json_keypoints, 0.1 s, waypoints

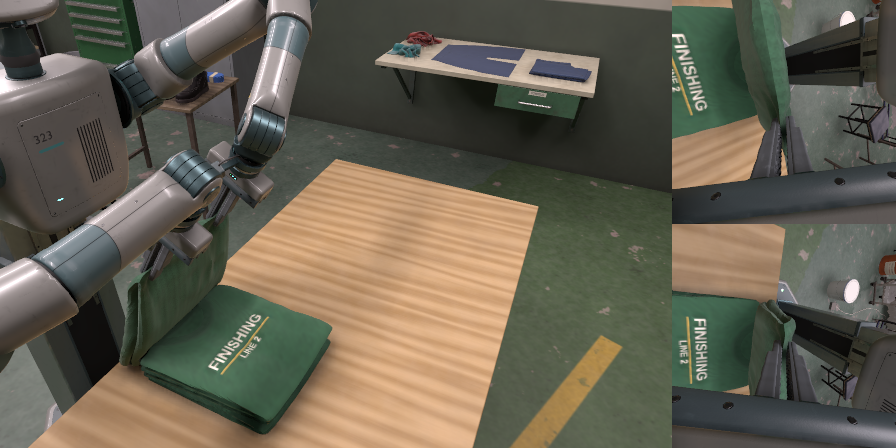R 395 -107 294, -52 0 -85, -85 0 52, 8. L 393 83 295, -52 0 -85, -85 0 52, 8. Base. Camera 990 -577 872, -36 74 -57, 90 44 1
{"right": {"points": [457.5, -106.6, 396.5, 406.7, -106.6, 287.0, 383.0, -106.7, 301.4]}, "left": {"points": [455.8, 82.8, 397.1, 381.2, 83.1, 302.1, 404.7, 83.2, 287.7]}, "base": [0.0, 0.0, 0.000]}

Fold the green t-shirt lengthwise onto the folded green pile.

{"right": {"points": [484.4, -102.4, 369.3, 437.1, -102.7, 258.3, 415.2, -102.8, 270.5]}, "left": {"points": [478.6, 82.4, 367.9, 406.1, 82.6, 271.5, 427.1, 82.7, 258.8]}, "base": [0.0, -0.2, 0.000]}
